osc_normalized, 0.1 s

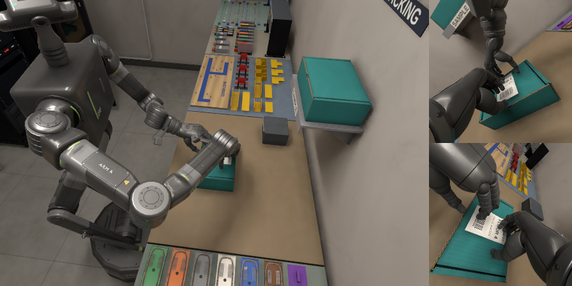R 496 -82 943, -2 -4 -100, 34 94 -4, 53, tips 15 13 124, 21 81 126, 4 80 125, -12 82 121, -27 83 109. L 413 -41 963, 38 -4 -93, -91 16 -38, 23, tips 15 -27 124, 21 -66 125, 4 -65 125, -13 -66 121, -27 -68 109. Base. Camera 398 -736 1733, 6 69 -72, 100 -7 2

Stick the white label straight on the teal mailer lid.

[0.000, 0.000, 0.000, 0.000, 0.000, 0.000, -0.15, 0.000, 0.000, 0.000, 0.000, 0.000, 0.000, 0.000, 0.007, 0.002, 0.000, 0.000, 0.000, 0.000, 0.000, 0.000, 0.000, 0.000, 0.000, 0.000, 0.000, 0.000, 0.52, 0.000, 0.000, 0.000, 0.000, 0.000, 0.000, 0.000, 0.000, 0.000, 0.000, 0.000, 0.000, 0.000, 0.000, 0.000, 0.000, 0.000, 0.000]
